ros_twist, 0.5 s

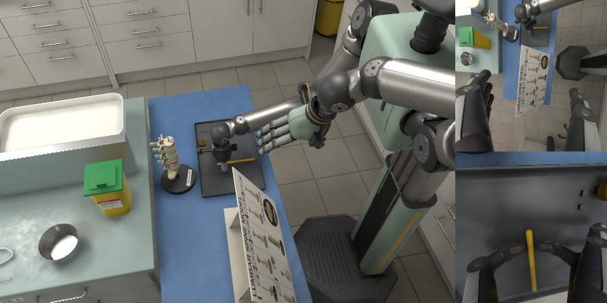R 552 -202 10, -1 -16 -99, 4 -99 16, 16, tips 0 -18 129, 23 98 133, 0 16 131, -23 102 129. L 393 147 541, 25 -26 -93, -97 -4 -25, 126, tips 0 76 145, 23 -74 147, 0 -74 147, -23 -74 147. Base. Camera 572 718 1274, -3 -61 -79, -99 10 -4

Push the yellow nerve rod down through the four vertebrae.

right_twist: {linear: {x: 0.028, y: 0.001, z: 0.052}, angular: {x: 0.00, y: 0.00, z: 0.00}}
right_gripper: {position: 0.016}
right_thumb: {thumb_x: 0.000, thumb_y: 0.000, thumb_z: 0.000}
right_index: {index_x: 0.000, index_y: 0.003, index_z: -0.002}
right_middle: {middle_x: 0.000, middle_y: 0.000, middle_z: 0.000}
right_ring: {ring_x: 0.000, ring_y: 0.000, ring_z: 0.000}
left_twist: {linear: {x: 0.000, y: 0.000, z: 0.000}, angular: {x: 0.00, y: 0.00, z: 0.00}}
left_gripper: {position: 0.126}
left_thumb: {thumb_x: 0.000, thumb_y: 0.000, thumb_z: 0.000}
left_index: {index_x: 0.000, index_y: 0.000, index_z: 0.000}
left_middle: {middle_x: 0.000, middle_y: 0.000, middle_z: 0.000}
left_ring: {ring_x: 0.000, ring_y: 0.000, ring_z: 0.000}
cmd_vel: {linear: {x: 0.000, y: 0.000}, angular: {z: 0.000}}
